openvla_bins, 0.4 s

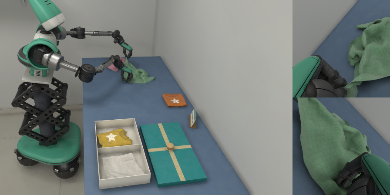R -162 -148 2091, -7 85 53, 89 -18 41, 20, tips 15 26 125, 21 61 126, 4 62 125, -13 59 122, -28 59 109. L -162 -340 2231, -7 85 52, -99 -11 6, 0, tips 14 -46 122, 22 -51 126, 5 -44 124, -12 -47 122, -28 -49 109. Base. Camera 990, 7 -85 -52

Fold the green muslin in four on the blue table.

128 127 127 128 128 128 3 128 133 128 128 122 127 128 123 128 128 123 128 128 123 128 128 128 128 128 128 128 0 128 128 128 128 128 128 128 128 128 128 128 128 128 128 128 128 128 128
